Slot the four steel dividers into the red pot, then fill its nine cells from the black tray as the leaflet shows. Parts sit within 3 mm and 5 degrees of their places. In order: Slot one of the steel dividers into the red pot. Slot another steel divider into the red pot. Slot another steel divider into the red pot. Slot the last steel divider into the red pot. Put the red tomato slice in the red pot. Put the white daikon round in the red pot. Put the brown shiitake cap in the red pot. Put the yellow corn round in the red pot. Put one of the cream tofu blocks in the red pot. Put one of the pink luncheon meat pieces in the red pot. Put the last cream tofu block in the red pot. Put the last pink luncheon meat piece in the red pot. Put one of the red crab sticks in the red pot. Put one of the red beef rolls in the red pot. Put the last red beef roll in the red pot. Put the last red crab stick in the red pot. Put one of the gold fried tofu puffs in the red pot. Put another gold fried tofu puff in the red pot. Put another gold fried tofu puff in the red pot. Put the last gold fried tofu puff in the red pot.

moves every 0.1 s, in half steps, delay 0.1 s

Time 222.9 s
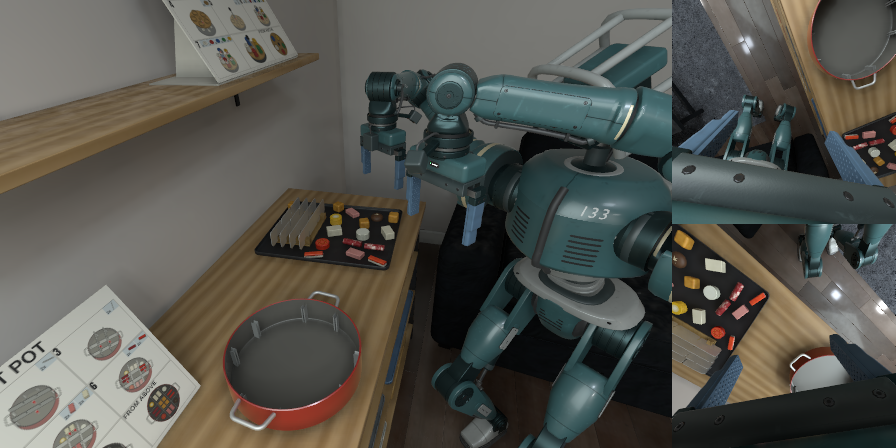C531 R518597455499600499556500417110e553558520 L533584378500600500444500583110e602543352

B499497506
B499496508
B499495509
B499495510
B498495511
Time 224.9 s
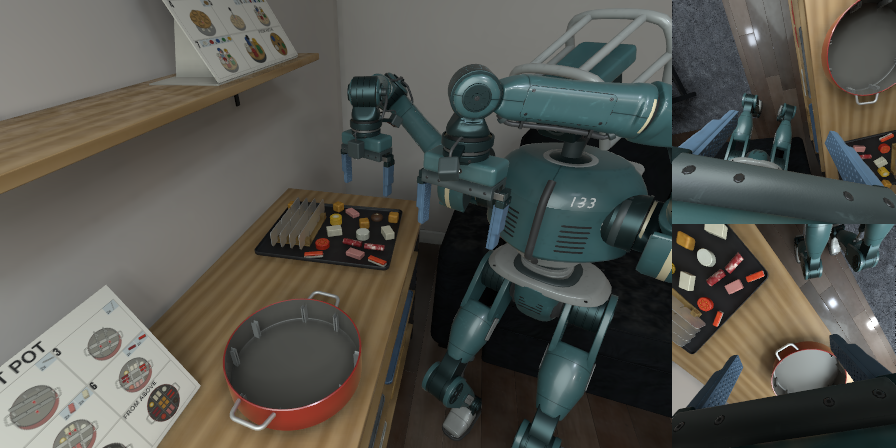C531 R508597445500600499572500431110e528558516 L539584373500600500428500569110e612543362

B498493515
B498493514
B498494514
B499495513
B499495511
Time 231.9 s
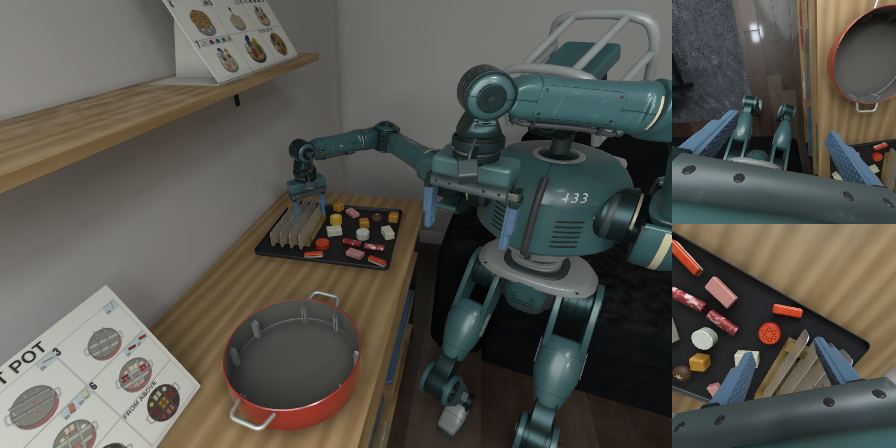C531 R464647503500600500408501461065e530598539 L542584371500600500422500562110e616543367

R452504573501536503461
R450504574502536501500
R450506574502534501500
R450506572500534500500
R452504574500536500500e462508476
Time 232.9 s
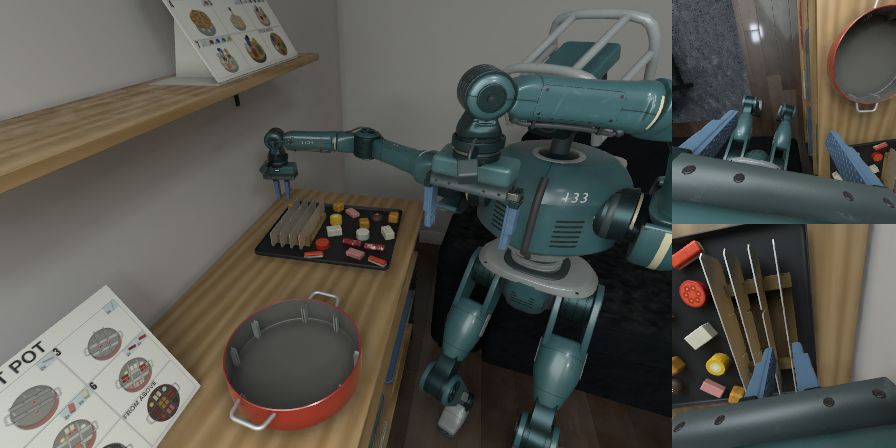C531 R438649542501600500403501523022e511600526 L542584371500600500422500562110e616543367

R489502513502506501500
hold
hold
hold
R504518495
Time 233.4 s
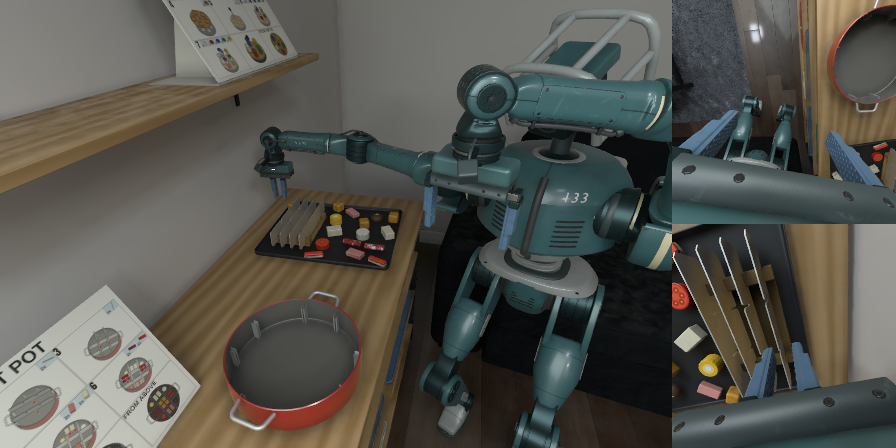C531 R436650544500600501404500528022e509600524 L542584371500600500422500562110e616543367

R508538488
R513554481499498502500
R513562479
R509562486
R504556495
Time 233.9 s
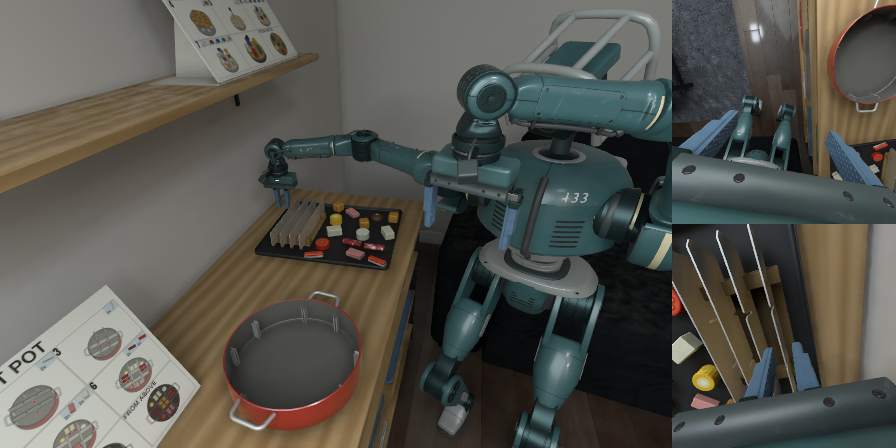C531 R439662540499600501404499526022e513600528 L542584371500600500422500562110e616543367

R501546498
R500536500
R500520500
hold
hold
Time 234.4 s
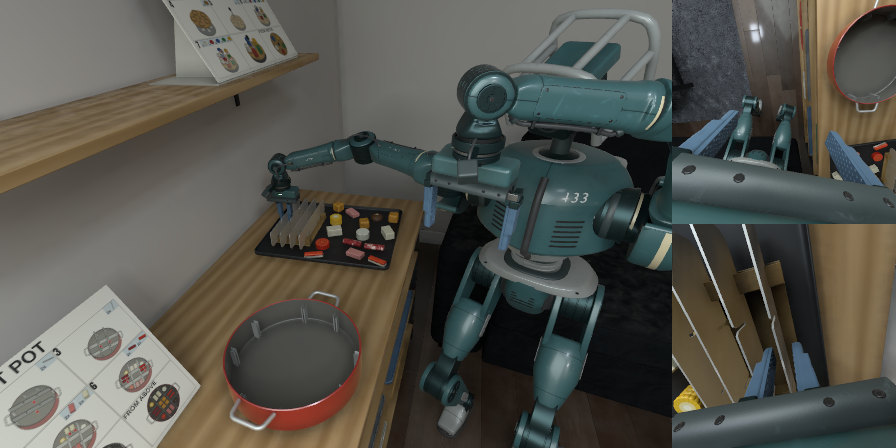C531 R439672540499600500404499526022e512601528 L542584371500600500422500562110e616543367

hold
hold
R500500500502500501478
hold
R500500500500500500500
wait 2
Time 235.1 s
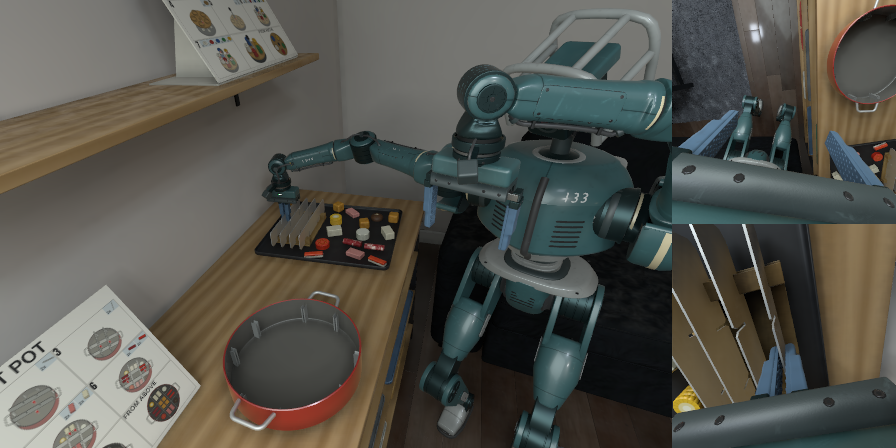C531 R439672540499600501404499526002e513601528 L542584371500600500422500562110e616543367

hold
R500496500
R500474500e506502506
R500448500e510500508
R501426498
R501418496
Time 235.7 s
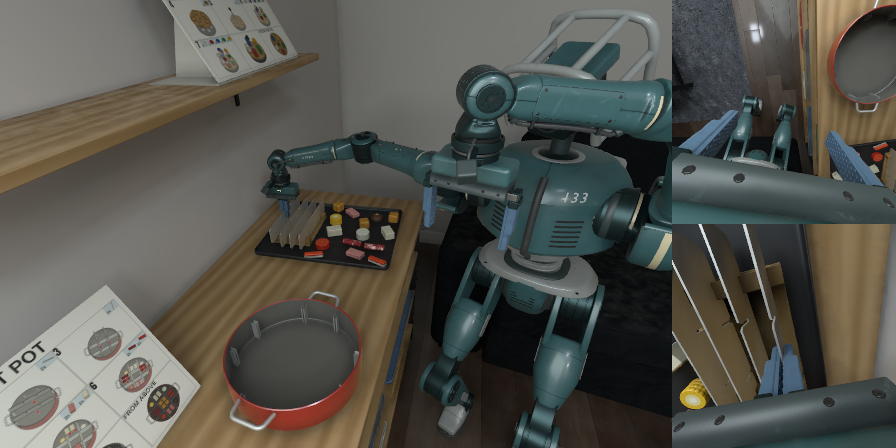C531 R439664540499600501404499526002e514601529 L542584371500600500422500562110e616543367

R503424486
R502442469
R505458442498502499500
R507470418
R507480399500502500500e497504501
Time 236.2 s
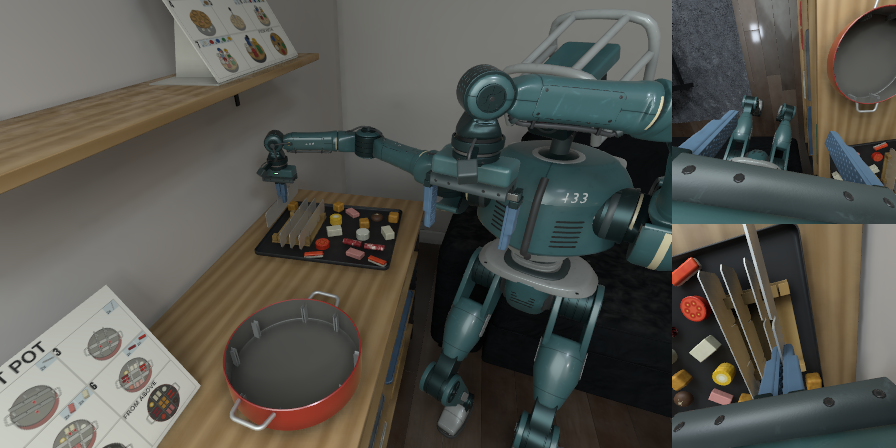C531 R440648531499600500404499528002e516598530 L542584371500600500422500562110e616543367

R507490391500502500500e493508496
R508498389500502500500
R508504389499504497500
R507504386
R508504389500502500500
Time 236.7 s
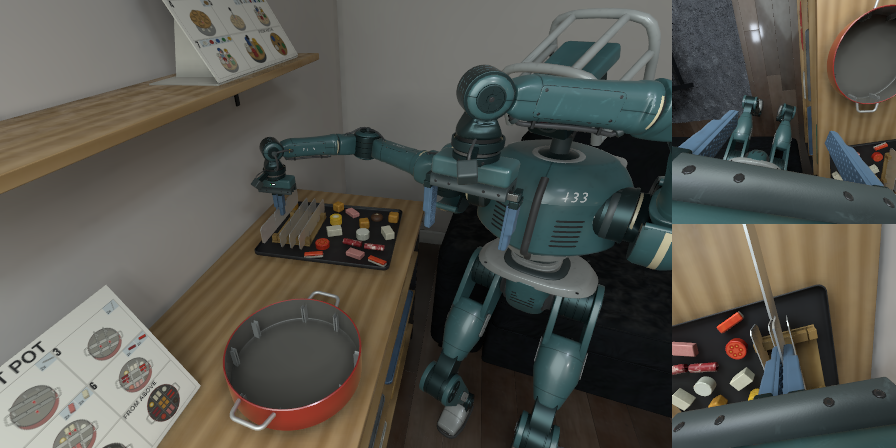C531 R442647501500600500405500530002e512599527 L542584371500600500422500562110e616543367

R508502389500502500500
R508502389500504500500
R507504391
R508504389500502500500
R508502389498502499500
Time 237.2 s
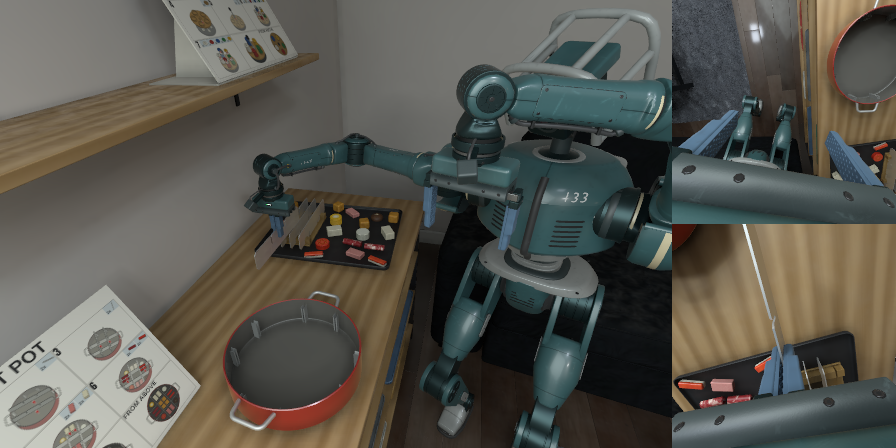C531 R444648471499600501405499533002e502602517 L542584371500600500422500562110e616543367

R508502389498502499500
R507502391500502500500
R508504389499504502500
R508504389
R506502388500502500500e467502417
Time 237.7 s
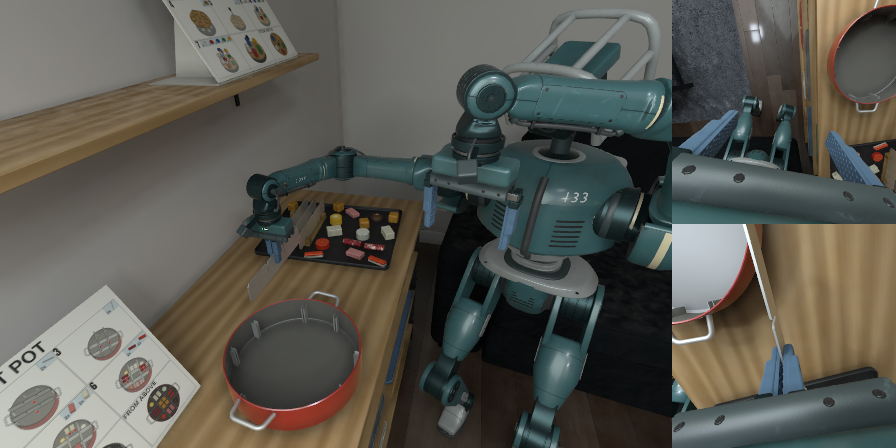C531 R447649441499600500406499535002e492606498 L542584371500600500422500562110e616543367

R506502388500502500500e472500413
R507502391
R510504389498502499500
R508502389498504499500
R508502395
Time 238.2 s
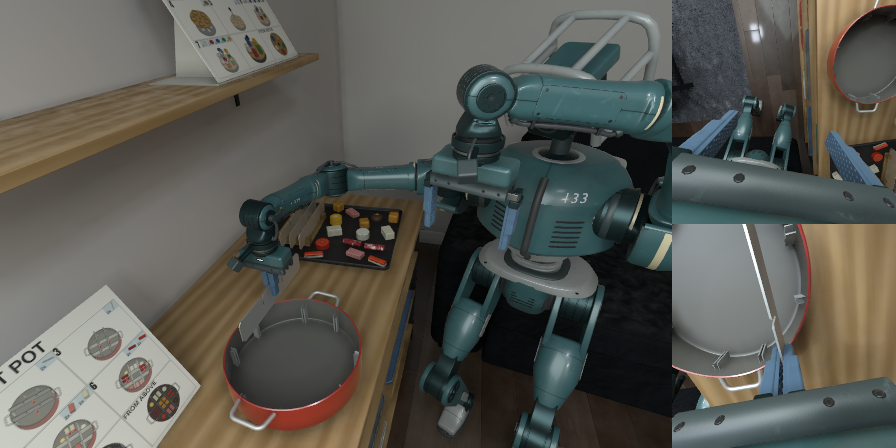C531 R449651411500600500407500538002e486606473 L542584371500600500422500562110e616543367

R508502401499502502500
R505502423
R503500448
R501498477
hold
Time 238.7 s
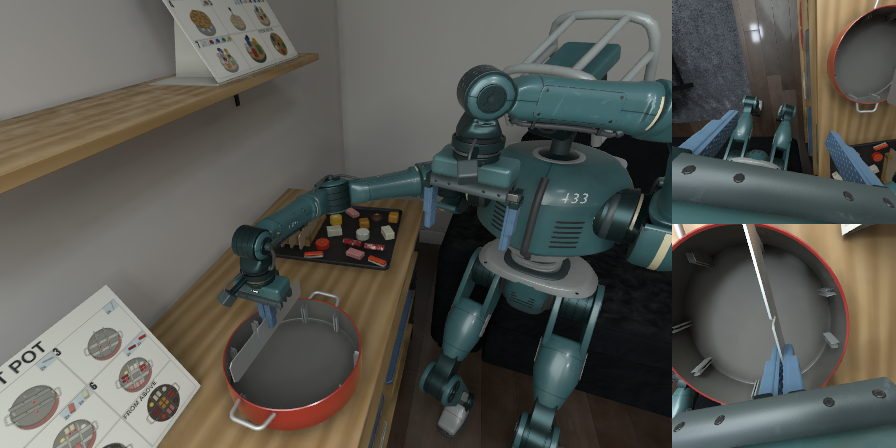C531 R451651390499600500408500539002e488606456 L542584371500600500422500562110e616543367

R500498500
hold
R502502501
R506514502
R508528503
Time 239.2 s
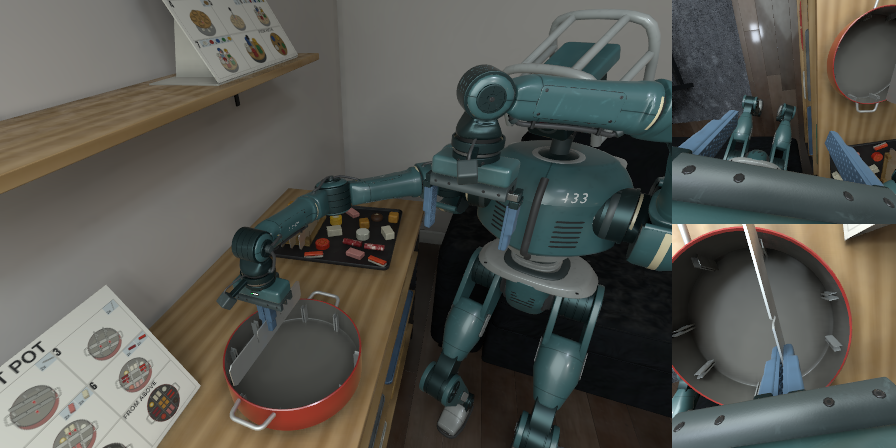C531 R451652390499600499408499539002e487607456 L542584371500600500422500562110e616543367

R505534504
R503536503
R502530501
R500526500
R498526499
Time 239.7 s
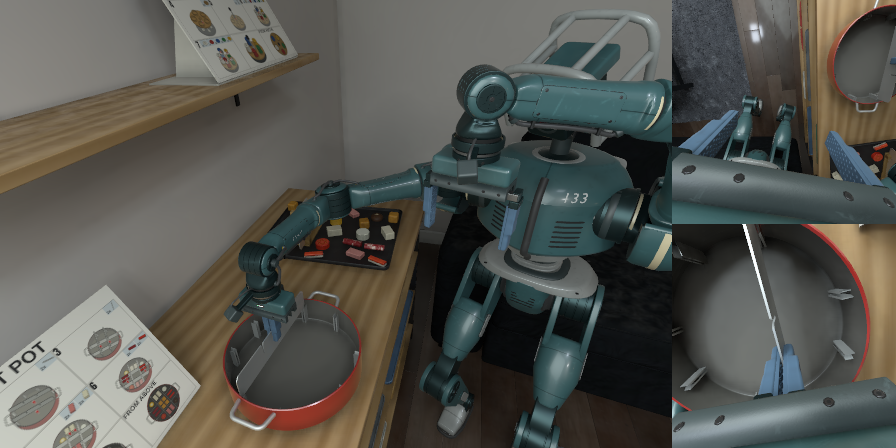C531 R452662390499600499408500539002e488610457 L542584371500600500422500562110e616543367

R500530500
R502534501
R500534500
R500532500
R500526500
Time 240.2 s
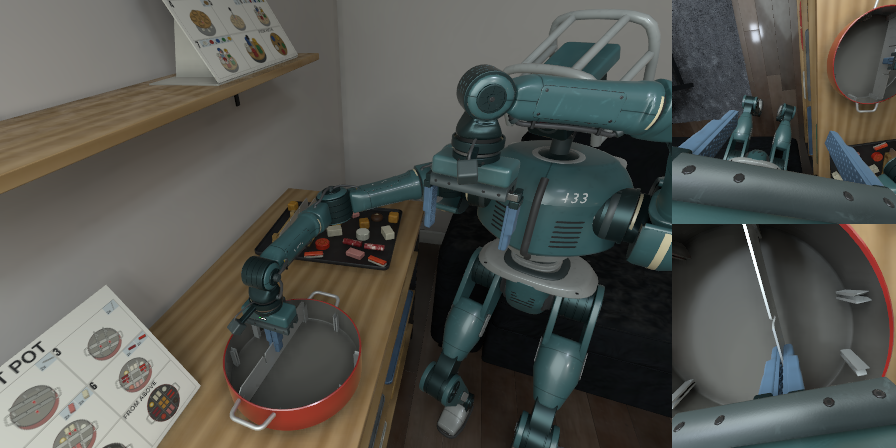C531 R452671390499600499408500539002e488614457 L542584371500600500422500562110e616543367

R502514501
R500504500
hold
hold
R500504500502502501520
hold
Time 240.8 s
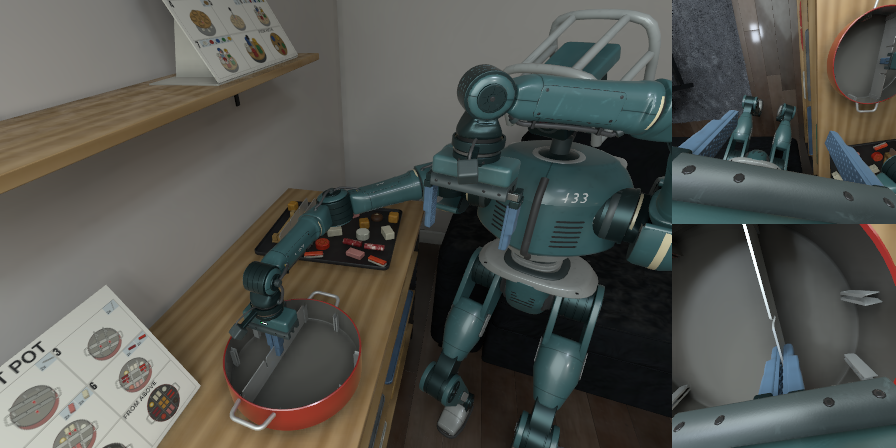C531 R452672390499600499408500539002e488615457 L542584371500600500422500562110e616543367

R500502500500500500500
hold
hold
hold
R500486500
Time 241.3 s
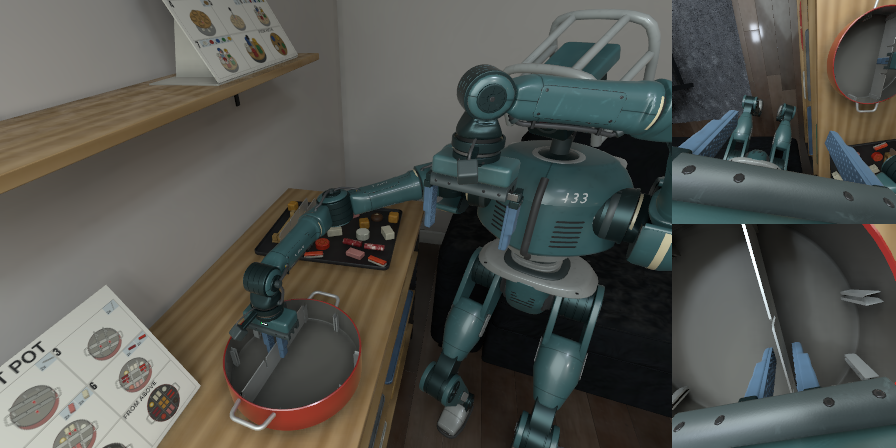C531 R452673390499600500408499539022e488615457 L542584371500600500422500562110e616543367

R500462500
R499442502
R500436506
R499442521
R499450542500498500500
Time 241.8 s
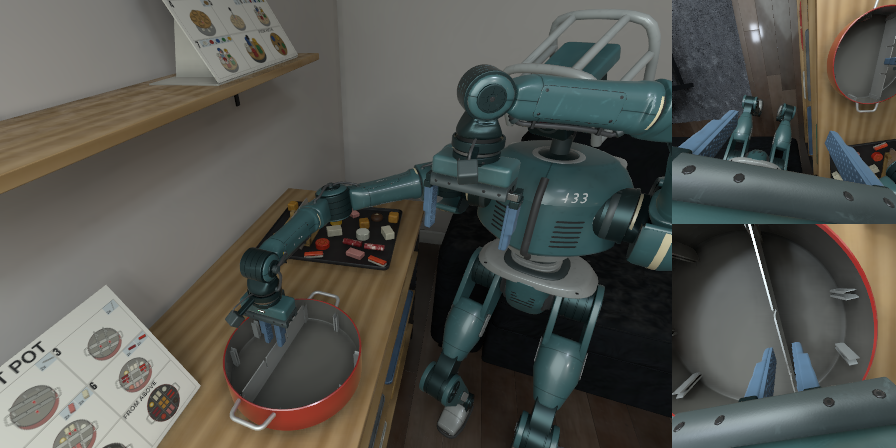C531 R452661391499600499408499539022e487610459 L542584371500600500422500562110e616543367

R497460566
R493470589500498500500
R493482603501498498500
R495492608501496498500
R493496607
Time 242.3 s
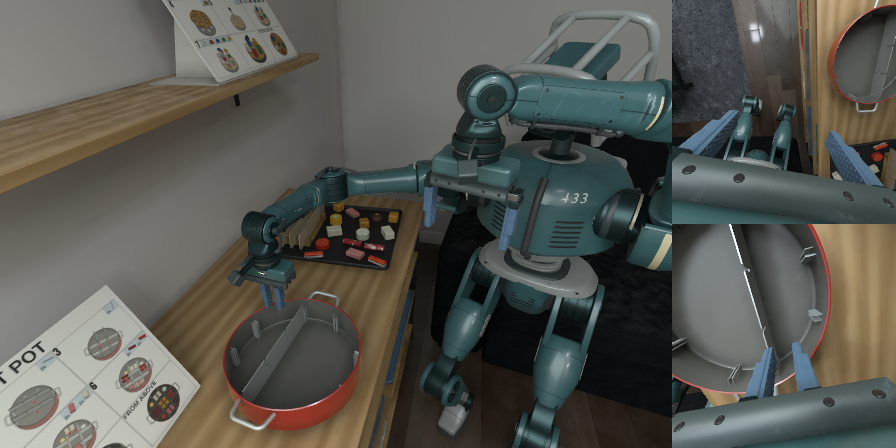C531 R450652413499600500407499537022e487607482 L542584371500600500422500562110e616543367

R493496607500498500500
R493498607500496500500
R493498609
R493498607503498499500
R493500607503498499500
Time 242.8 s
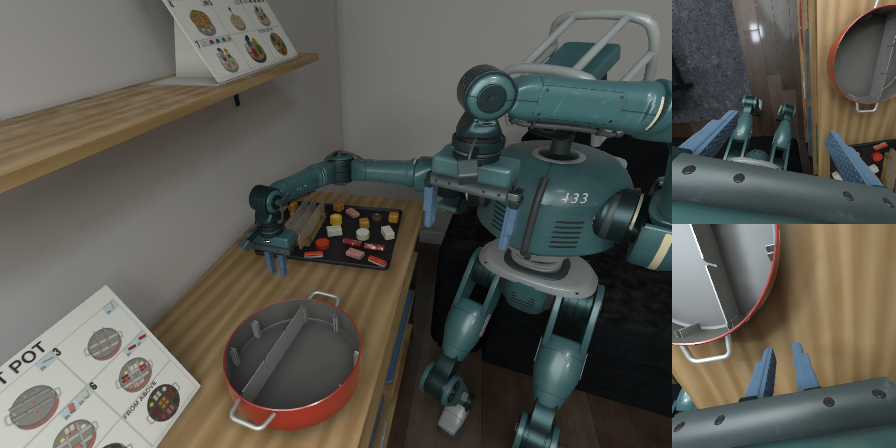C531 R448652442499600499406499535022e495605505 L542584371500600500422500562110e616543367

R495498610501496498500
R495498608
R493498609500498500500
R493498607500498500500
R493498607500498500500
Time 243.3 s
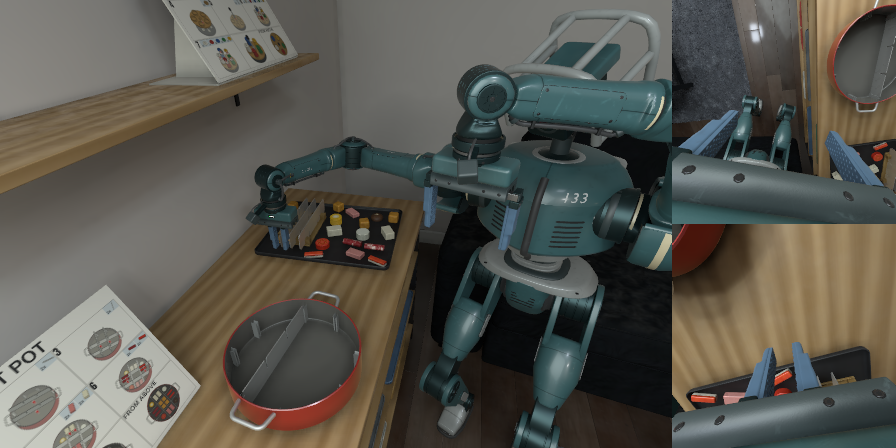C531 R446651472499600500405499532022e506600521 L542584371500600500422500562110e616543367

R493498609500496500500
R493498609e537496536
R493498607502498501500
R493500607502498501500
R493500609502496501500
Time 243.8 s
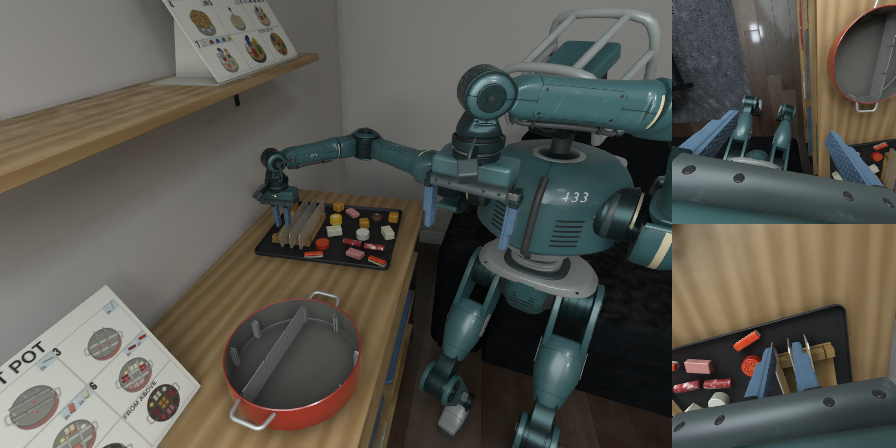C531 R444651501499600500404499530022e516598530 L542584371500600500422500562110e616542367

R493498607
R493498607500498500500
R494498606500498500500
R494498599500496500500
R495498583
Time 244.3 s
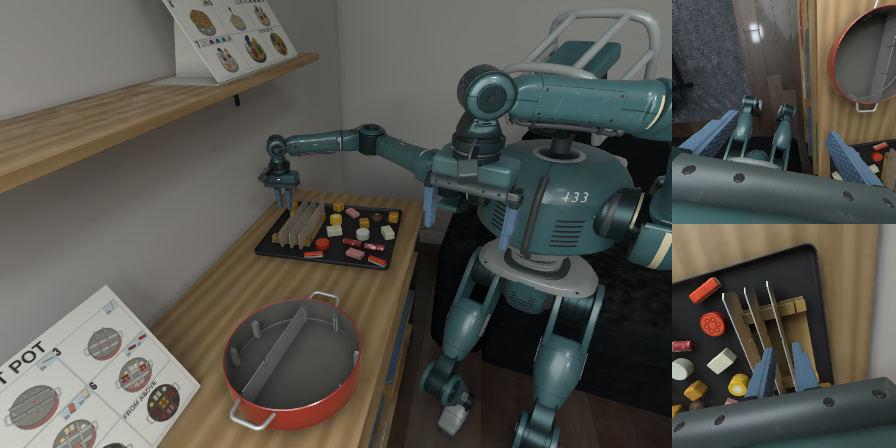C531 R442651531500600500404499527022e518597532 L542584371500600500422500562110e616542367

R497500560
R497500535
Re499506497
hold
hold
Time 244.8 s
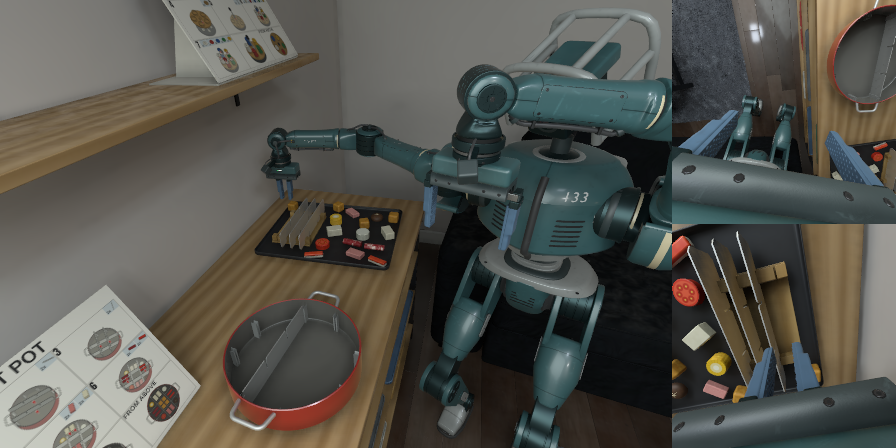C531 R442651542499600501403499526022e517598531 L542584371500600500422500562110e616543367

hold
R509518492
R518538485
R525550481
R526556479
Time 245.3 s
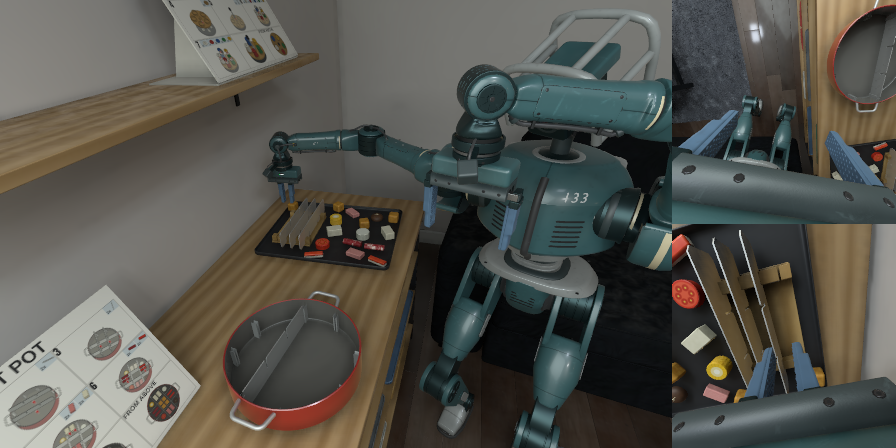C531 R444656540500600501403499526022e521598534 L542584371500600500422500562110e616543367

R518558485
R508554494
R501546498e496516499
R500538500
R500520500
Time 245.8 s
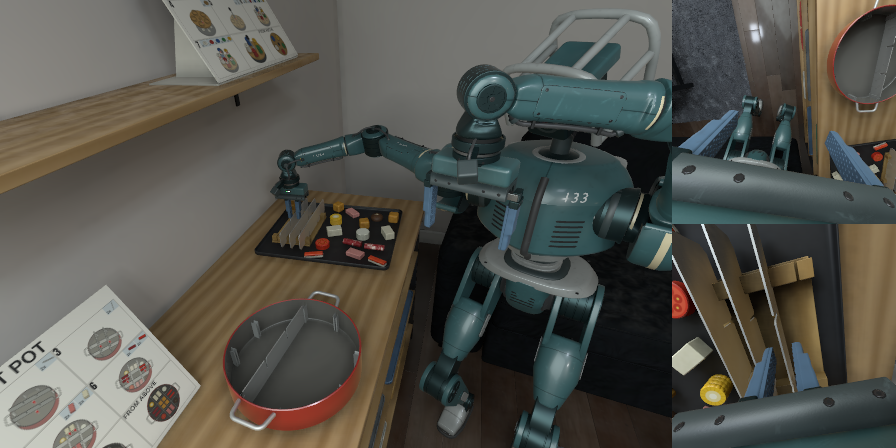C531 R447670537500600501403499526022e522600535 L542584371500600500422500562110e616543367

R500506500
hold
hold
R500500500500500500478
hold
hold
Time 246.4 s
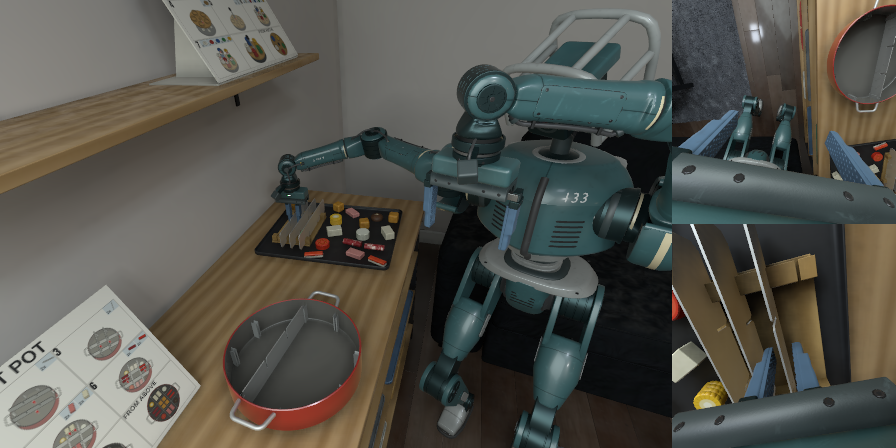C531 R447672537499600500403499526013e522600535 L542584371500600500422500562110e616543367

hold
hold
hold
R500486500
R500462500
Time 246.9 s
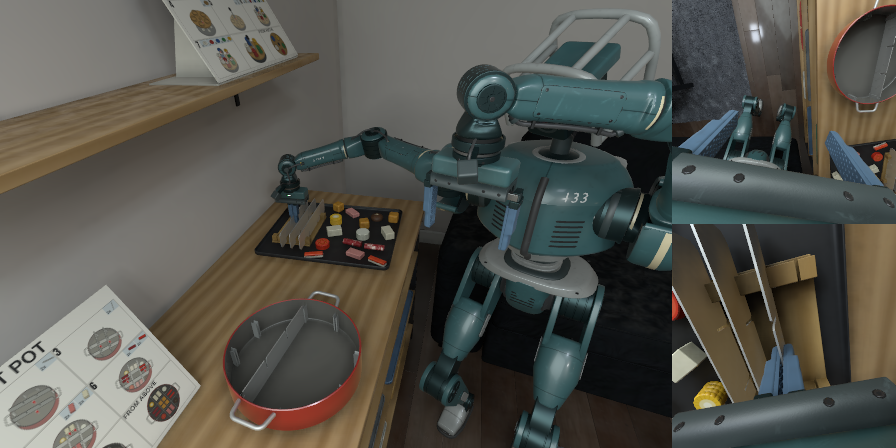C531 R447671537500600501403499526002e522600535 L542584371500600500422500562110e616543367

R500438500
R502420501
R502418494
R502432482e508492503
R505450460500502500500
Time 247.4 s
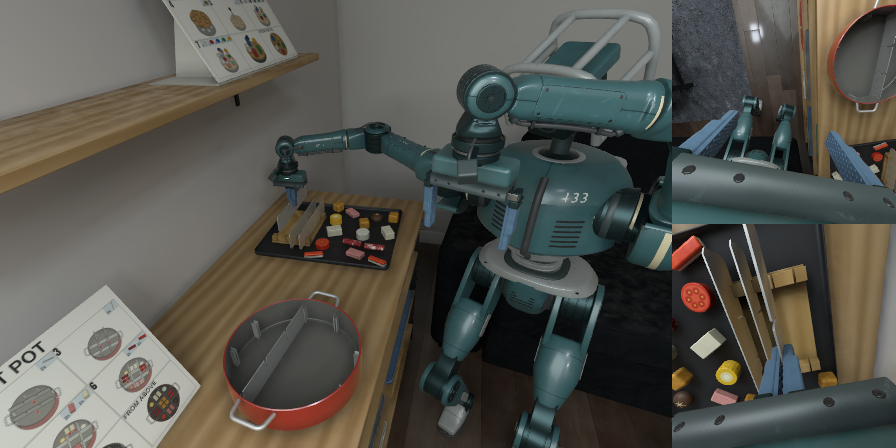C531 R448652536499600501404499526002e524597536 L542584371500600500422500562110e616543367

R510464434
R514474414500502500500
R517484400500502500500
R517496394500502500500e489506494
R516502391498502499500
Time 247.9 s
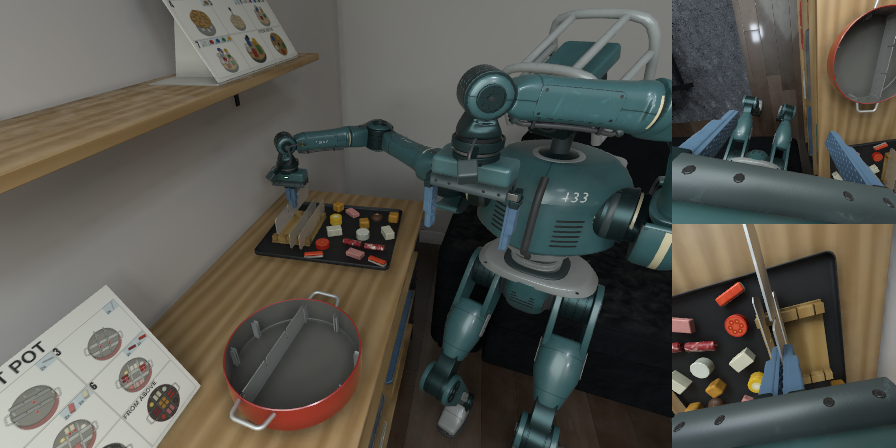C531 R452647513499600501404498528002e524596536 L542584371500600500422500562110e616543367

R516502391498502499500
R517502394501502498500
R518504390500502500500
R517504392500504500500
R517504394
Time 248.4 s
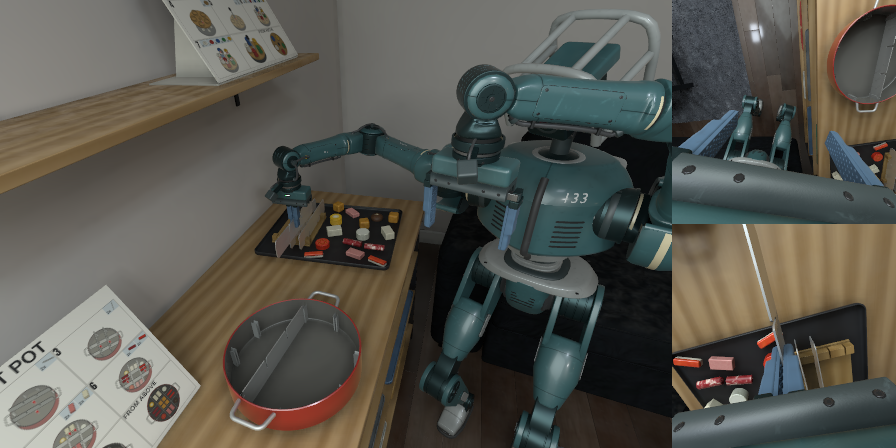C531 R456648483499600501405499531002e516597530 L542584371500600500422500562110e616543367

R515504393498502499500
R516504391498502499500
R517504392
R517502394500502500500
R517502394500504500500
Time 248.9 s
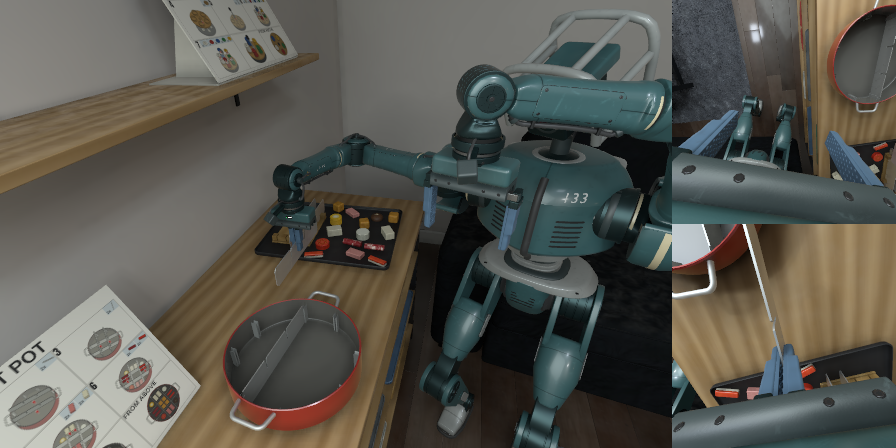C531 R461649454499600501406499533002e502602517 L542584371500600500422500562110e616543367

R516504391
R516504391e453516425
R517504394499502502500
R517502392499504502500
R517504392
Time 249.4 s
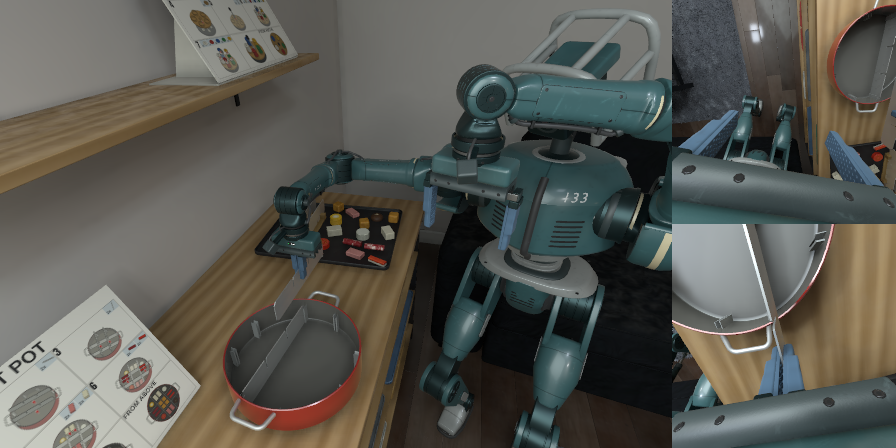C531 R466650425499600501407499536002e491606495 L542584371500600500422500562110e616543367

R516502391498502499500
R517504394
R517504394498502499500
R516504396
R517502400499502502500
